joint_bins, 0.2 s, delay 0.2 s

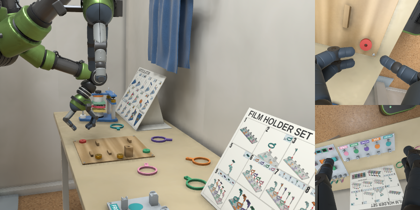R joints 38 -4 135 -35 -106 -137, 298 -470 402, 0 1 -100, 14 99 1, 126, tips 0 -75 146, 12 74 147, -12 74 147. L joints 9 2 67 1 -110 2, 363 267 57, 0 0 -100, -98 -19 0, 42, tips 0 30 130, 12 -29 131, -12 -29 131. Torso joints 840. Base. Camera 169 -1144 481, 35 91 -22, 94 -35 3

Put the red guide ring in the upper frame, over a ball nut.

128 128 128 128 128 128 255 128 128 128 128 128 128 128 128 128 128 128 127 128 128 128 85 128 128 128 128 128 128 128 128 128 128 128 128 128
